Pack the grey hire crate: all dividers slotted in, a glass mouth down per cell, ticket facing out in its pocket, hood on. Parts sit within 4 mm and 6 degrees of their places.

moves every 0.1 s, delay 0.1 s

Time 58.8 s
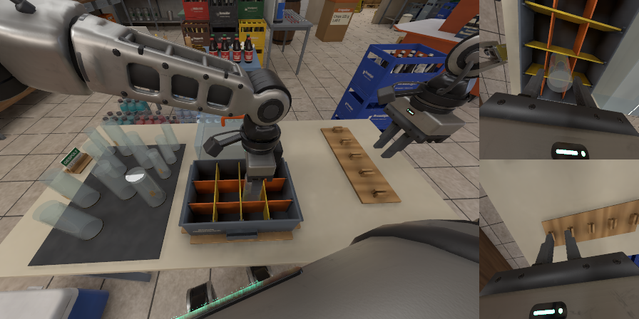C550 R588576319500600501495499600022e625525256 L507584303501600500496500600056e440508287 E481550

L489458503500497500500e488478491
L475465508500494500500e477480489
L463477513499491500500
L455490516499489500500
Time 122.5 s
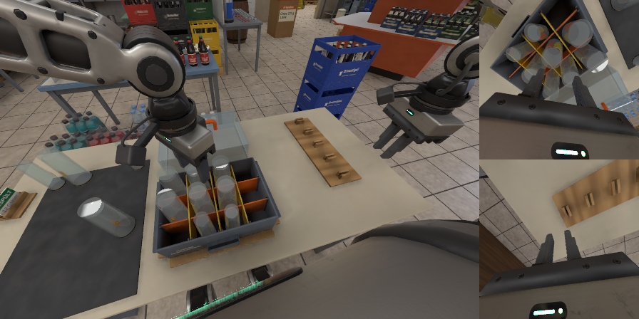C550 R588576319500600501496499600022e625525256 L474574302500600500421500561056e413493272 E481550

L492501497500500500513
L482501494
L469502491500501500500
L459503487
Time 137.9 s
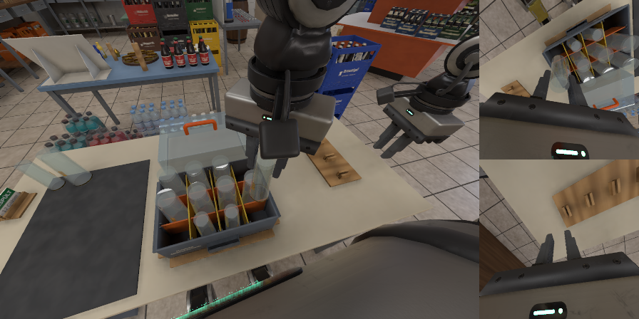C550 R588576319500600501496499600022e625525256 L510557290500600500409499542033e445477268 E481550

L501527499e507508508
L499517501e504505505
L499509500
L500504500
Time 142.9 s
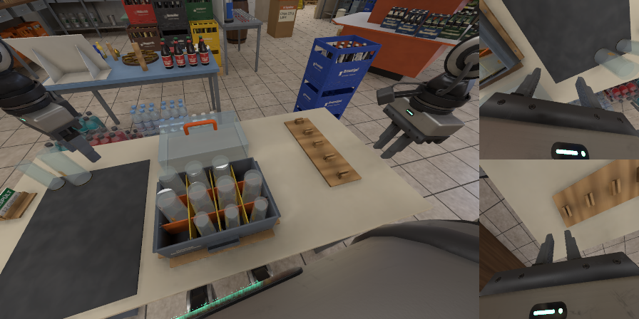C550 R588576319500600500496500600022e625525256 L402574315500600500409500541069e382506247 E481550

L450500512
L451500512
L455501512
L462503510e506505514
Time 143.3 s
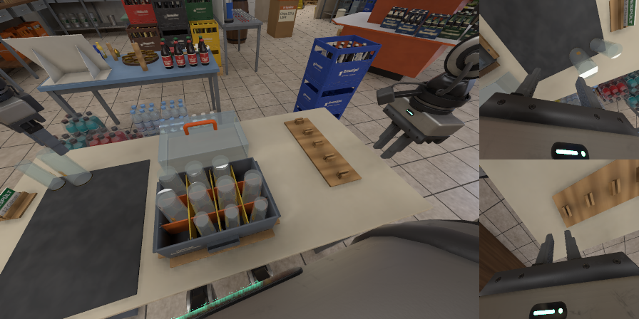C550 R588576319500600501496499600022e625525256 L379574320501600500409501541069e381511249 E481550

L473505507
L486508504
L495509502
L498506502
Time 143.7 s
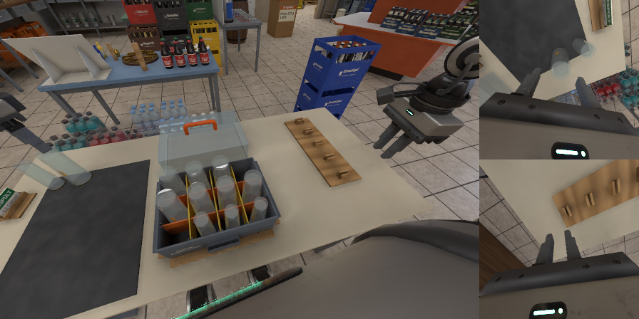C550 R588576319500600501496499600022e625525256 L367576323500600500409500541069e383513253 E481550

L500503501
hold
hold
hold
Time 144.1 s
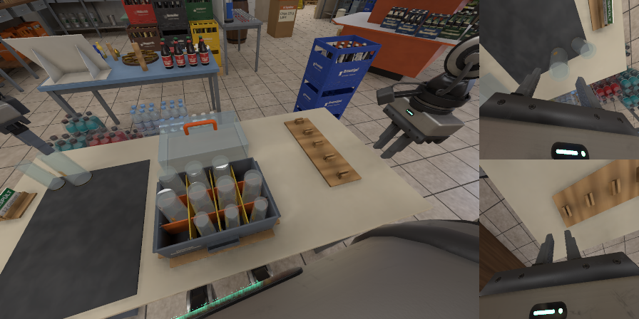C550 R588576319500600501496499600022e625525256 L367578324500600500409500541069e383514254 E481550

L500507500
L500514500
L500520499
L500522499
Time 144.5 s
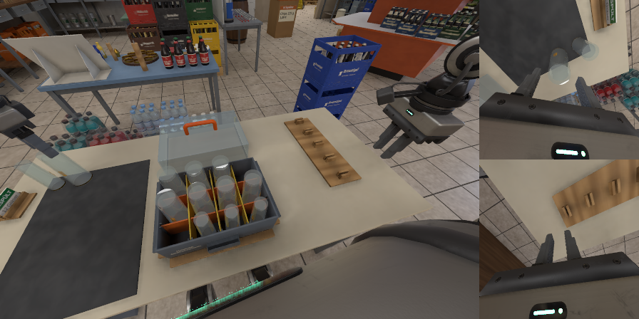C550 R588576319500600500496499600022e625525256 L367582324500600500409500541069e383516254 E481550

L500517500
L500511500
hold
hold
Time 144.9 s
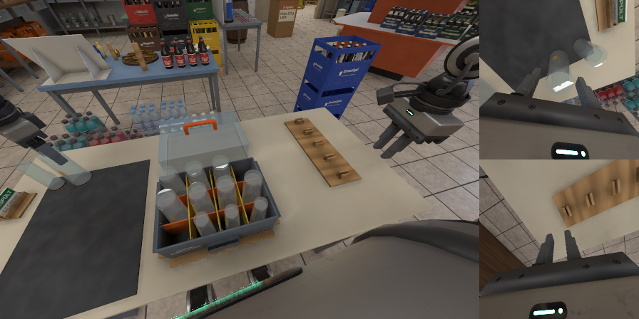C550 R588576319500600501496499600022e625525256 L367589323500600500409500541069e382519254 E481550

L500500500500500500466
hold
hold
hold
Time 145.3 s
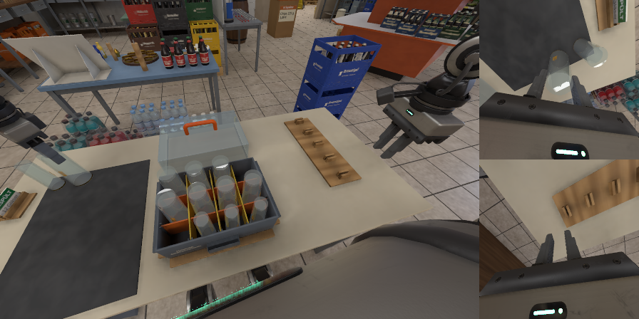C550 R588576319500600501496499600022e625525256 L367589323500600500409500541046e382519254 E481550

L500499500
L500490500
L502479500
L512467499e501481495
L523460499e502475493
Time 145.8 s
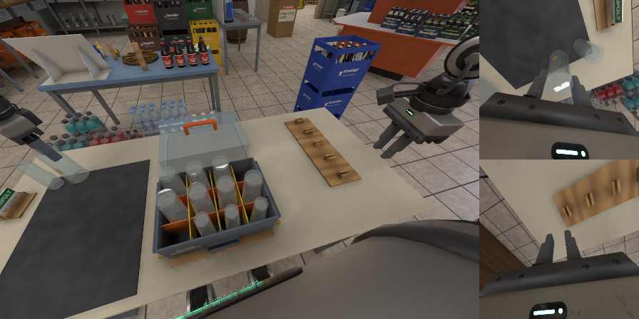C550 R588576319500600500496500600022e625525256 L367584323500600500409500541046e382518254 E481550

L536464499
L544473499
L548478498
L549478498
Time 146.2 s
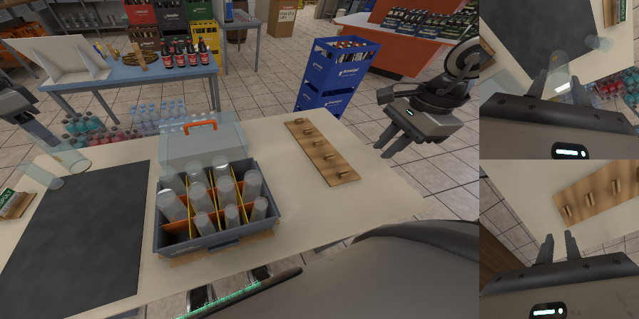C550 R588576319500600501496499600022e625525256 L382570323499600500409499541046e383508251 E481550

L549478499e509483504
L549479499e512482506
L549479499e513484507
L549479498e514485509
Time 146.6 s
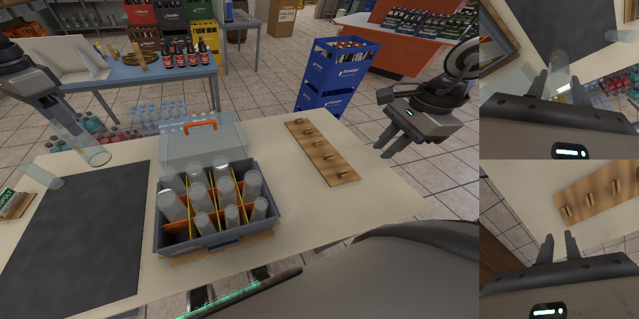C550 R588576319500600500496500600022e625525256 L403560322500600500409499541046e387501252 E481550

L548478498e516484510
L548478499e518484511
L549479499e521485512
L549480499e523485512
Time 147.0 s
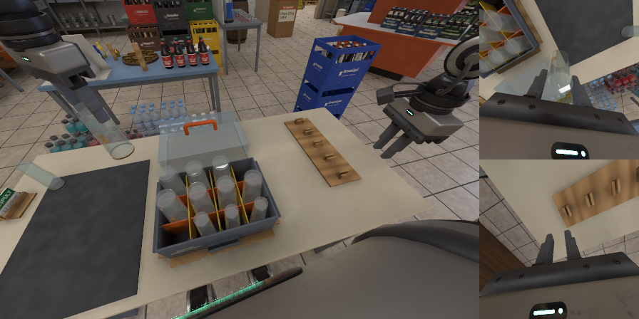C550 R588576319500600501496499600022e625525256 L425551322500600500409500541046e394494257 E481550

L550483498e524487513
L551487498e526488514
L552493499e528490515
L553496499e530492516
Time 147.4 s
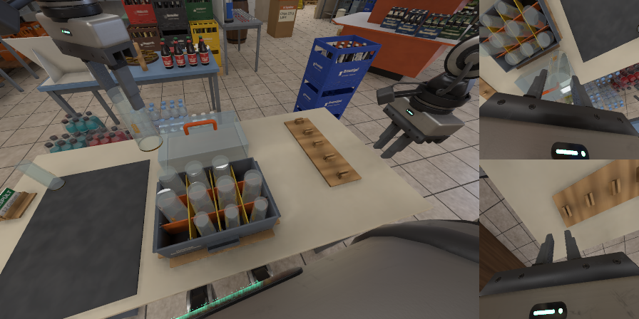C550 R588576319500600501496499600022e625525256 L447544321500600500409500541046e405488263 E481550

L553498499e532494515
L553499499e534496515
L553500499e536497514
L553500498e538498512
